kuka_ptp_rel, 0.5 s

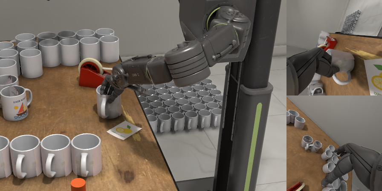R joints 138 47 -118 106 -88 69 -123, 535 -193 1152, 0 0 -100, 100 0 0, 81, tips 13 -10 103, 18 89 104, 3 90 105, -11 90 102, -24 88 86. L joints 98 52 -123 124 89 -18 -47, 414 73 878, 38 -17 -91, 25 97 -8, 0, tips 14 -33 103, 16 -44 105, 4 -43 105, -10 -45 102, -23 -41 91. Torso joints 691. Camera 629 1444 1654, -20 -85 -48, -98 22 2

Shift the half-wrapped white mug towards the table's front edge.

R: PTP_REL {A1 0.04, A2 0.04, A3 0.00, A4 0.07, A5 0.00, A6 0.02, A7 0.03}
L: PTP_REL {A1 -0.13, A2 -0.05, A3 -0.03, A4 -0.08, A5 -0.16, A6 0.10, A7 0.04}
L: GRIP(24.8)
L: SET_thumb({thumb_x -0.7, thumb_y 22.1, thumb_z 6.7})
L: SET_index({index_x -0.3, index_y -16.5, index_z 3.2})
L: SET_middle({middle_x 0.0, middle_y -14.7, middle_z 2.7})
L: SET_ring({ring_x -0.4, ring_y -12.8, ring_z 1.4})
